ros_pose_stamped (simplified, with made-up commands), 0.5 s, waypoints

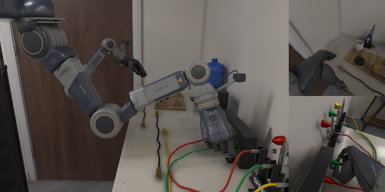R 533 -524 844, 48 7 -87, -44 -84 -31, 5, tips 17 33 106, 18 61 107, 6 45 63, -10 43 56, -22 42 50. L 550 199 917, 22 -42 -88, -88 -47 0, 96, tips 15 12 123, 21 -106 124, 4 -106 125, -13 -107 122, -28 -104 102. Base. Camera 79 -946 1179, 39 87 -29, 91 -41 0
right_pose: {position: {x: 0.5327, y: -0.5239, z: 0.8442}, orientation: {x: -0.931, y: 0.263, z: -0.231, w: 0.100}}
right_gripper: {position: 0.0051}
right_thumb: {thumb_x: 0.0167, thumb_y: 0.0329, thumb_z: 0.1057}
right_index: {index_x: 0.0181, index_y: 0.0611, index_z: 0.1073}
right_middle: {middle_x: 0.0064, middle_y: 0.0451, middle_z: 0.0628}
right_ring: {ring_x: -0.0099, ring_y: 0.0429, ring_z: 0.0556}
right_little: {little_x: -0.0224, little_y: 0.0419, little_z: 0.0504}
left_pose: {position: {x: 0.5505, y: 0.1995, z: 0.9174}, orientation: {x: 0.831, y: -0.500, z: 0.209, w: 0.127}}
left_gripper: {position: 0.0960}
left_thumb: {thumb_x: 0.0150, thumb_y: 0.0120, thumb_z: 0.1231}
left_index: {index_x: 0.0211, index_y: -0.1056, index_z: 0.1242}
left_middle: {middle_x: 0.0040, middle_y: -0.1062, middle_z: 0.1253}
left_ring: {ring_x: -0.0126, ring_y: -0.1069, ring_z: 0.1215}
left_little: {little_x: -0.0282, little_y: -0.1044, little_z: 0.1022}
base: {forward: 0.0000, left: 0.0000, turn_left: 0.000}

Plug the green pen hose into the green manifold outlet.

right_pose: {position: {x: 0.5214, y: -0.5185, z: 0.8435}, orientation: {x: -0.876, y: 0.280, z: -0.390, w: 0.054}}
right_gripper: {position: 0.0098}
right_thumb: {thumb_x: 0.0173, thumb_y: 0.0299, thumb_z: 0.1053}
right_index: {index_x: 0.0181, index_y: 0.0635, index_z: 0.1072}
right_middle: {middle_x: 0.0065, middle_y: 0.0444, middle_z: 0.0693}
right_ring: {ring_x: -0.0099, ring_y: 0.0412, ring_z: 0.0615}
right_little: {little_x: -0.0213, little_y: 0.0402, little_z: 0.0548}
left_pose: {position: {x: 0.5501, y: 0.1994, z: 0.9177}, orientation: {x: 0.831, y: -0.500, z: 0.209, w: 0.128}}
base: {forward: -0.0001, left: 0.0000, turn_left: 0.000}
